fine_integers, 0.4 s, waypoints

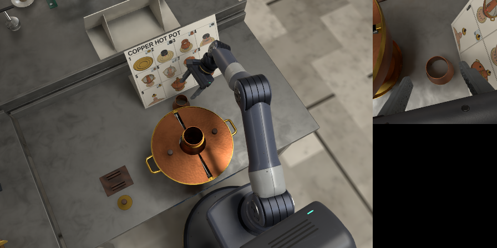R 635 -2 903, -3 58 -82, 100 7 1, 78. Base. Camera 56 339 2195, 32 -19 -93, -45 -89 3
63484,-159,90268,-18016,-19303,-5826,7764,0,0,0

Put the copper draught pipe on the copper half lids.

63211,2688,84387,-18786,-18518,-6006,7764,3,17,-1
